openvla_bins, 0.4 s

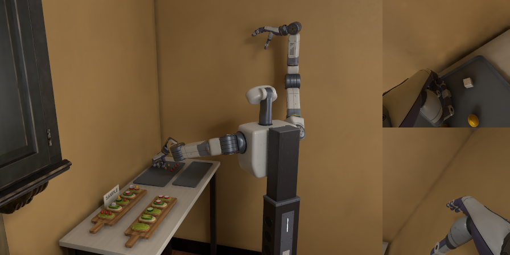R 429 -542 2065, -56 62 55, -60 -76 25, 96, tips 15 -12 123, 21 106 124, 4 106 125, -13 107 122, -28 104 102. L -233 292 2369, 2 97 25, 98 3 -19, 4, tips 18 -32 106, 19 -59 108, 6 -44 71, -9 -41 63, -21 -39 57. Base. Camera 871, -2 -97 -25

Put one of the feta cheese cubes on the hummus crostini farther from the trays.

128 128 128 128 128 128 255 128 128 128 128 128 128 128 128 128 128 128 128 128 128 128 128 118 126 128 128 128 0 128 128 128 128 128 128 128 128 126 127 128 126 128 128 126 128 128 128
